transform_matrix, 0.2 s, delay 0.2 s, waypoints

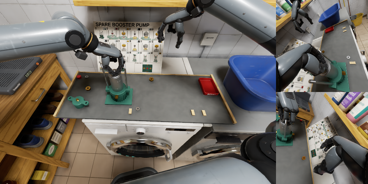R 581 -256 277, 0 -1 -100, 81 58 0, 67, tips 16 5 124, 27 88 125, 6 89 125, -13 41 67. L 519 0 205, -1 0 -100, -29 96 0, 5, tips 25 -38 121, 24 -53 122, 6 -65 125, -13 -41 57. Base. Head -12 52. Camera 121 -17 546, 61 -13 -78, -21 -98 0
right matrix: -0.580 0.815 -0.001 0.581 0.815 0.580 -0.006 -0.256 -0.004 -0.004 -1.000 0.277; gripper: 0.067; thumb: 0.016 0.005 0.124; index: 0.027 0.088 0.125; middle: 0.006 0.089 0.125; ring: -0.013 0.041 0.067
left matrix: -0.956 -0.292 -0.015 0.519 -0.292 0.956 -0.003 0.000 0.015 0.001 -1.000 0.205; gripper: 0.005; thumb: 0.025 -0.038 0.121; index: 0.024 -0.053 0.122; middle: 0.006 -0.065 0.125; ring: -0.013 -0.041 0.057
base: 0.000 0.000 0.000
head: -0.210 0.900

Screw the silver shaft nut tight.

right matrix: -0.573 0.820 -0.001 0.583 0.820 0.573 -0.011 -0.256 -0.009 -0.007 -1.000 0.276; gripper: 0.068; thumb: 0.017 0.004 0.124; index: 0.028 0.089 0.125; ring: -0.013 0.040 0.066
left matrix: -0.952 -0.307 -0.013 0.525 -0.307 0.952 -0.006 0.002 0.014 -0.002 -1.000 0.206; gripper: 0.046; thumb: 0.016 -0.011 0.123; index: 0.027 -0.080 0.124; middle: 0.006 -0.083 0.124; ring: -0.013 -0.040 0.063
base: 0.000 0.000 0.002
head: -0.222 0.895
